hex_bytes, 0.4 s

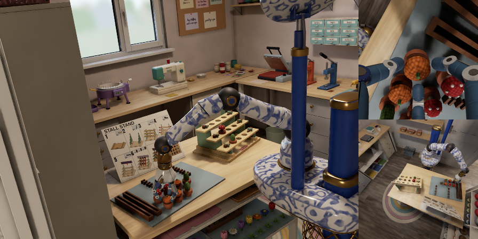R -135 793 1257, -5 100 6, -69 -8 72, 44, tips 0 -30 146, 26 15 147, -26 15 146. Base. Camera 1661, -3 33 94, 99 10 0

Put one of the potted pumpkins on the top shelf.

7FA7F58A27FD80C802D7A8008397F57A47CE7DE8537C97E9800800800
